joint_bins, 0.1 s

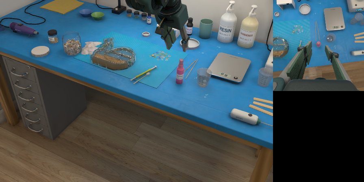R joints -37 47 128 0 64 0, 899 664 228, 34 27 -90, 60 -80 -1, 56. Torso joints 243. Camera 439 -360 854, 21 76 -62, 96 -27 0

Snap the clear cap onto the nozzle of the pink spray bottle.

128 127 128 128 128 128 87 128
